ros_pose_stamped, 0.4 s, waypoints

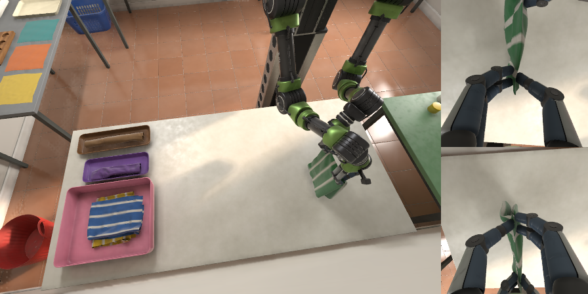R 672 -65 261, 21 0 -98, 2 -100 1, 0, tips 0 -8 143, 12 9 145, -12 8 145. L 544 -66 258, 35 0 -94, 2 -100 1, 0, tips 0 9 143, 12 -9 145, -12 -9 145. Base. Camera 844 -563 1057, -44 6 -90, 16 99 -1
right_pose: {position: {x: 0.6720, y: -0.0653, z: 0.2606}, orientation: {x: 0.994, y: 0.012, z: 0.105, w: 0.001}}
right_gripper: {position: 0.0000}
right_thumb: {thumb_x: 0.0000, thumb_y: -0.0076, thumb_z: 0.1427}
right_index: {index_x: 0.0115, index_y: 0.0088, index_z: 0.1454}
right_middle: {middle_x: -0.0115, middle_y: 0.0082, middle_z: 0.1450}
left_pose: {position: {x: 0.5438, y: -0.0660, z: 0.2584}, orientation: {x: 0.984, y: 0.013, z: 0.180, w: 0.003}}
left_gripper: {position: 0.0004}
left_thumb: {thumb_x: 0.0000, thumb_y: 0.0088, thumb_z: 0.1431}
left_index: {index_x: 0.0115, index_y: -0.0088, index_z: 0.1450}
left_middle: {middle_x: -0.0115, middle_y: -0.0085, middle_z: 0.1447}
base: {forward: 0.0000, left: 0.0000, turn_left: 0.000}

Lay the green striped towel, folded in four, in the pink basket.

right_pose: {position: {x: 0.6721, y: -0.0655, z: 0.3165}, orientation: {x: 0.988, y: 0.012, z: 0.152, w: 0.001}}
right_thumb: {thumb_x: 0.0000, thumb_y: 0.0035, thumb_z: 0.1376}
right_index: {index_x: 0.0115, index_y: -0.0003, index_z: 0.1418}
right_middle: {middle_x: -0.0115, middle_y: -0.0005, middle_z: 0.1416}
left_pose: {position: {x: 0.5431, y: -0.0660, z: 0.3117}, orientation: {x: 0.975, y: 0.017, z: 0.220, w: 0.001}}
left_gripper: {position: 0.0001}
left_thumb: {thumb_x: 0.0000, thumb_y: -0.0032, thumb_z: 0.1381}
left_index: {index_x: 0.0115, index_y: 0.0008, index_z: 0.1410}
left_middle: {middle_x: -0.0115, middle_y: -0.0009, middle_z: 0.1413}
base: {forward: 0.0000, left: -0.0001, turn_left: 0.000}
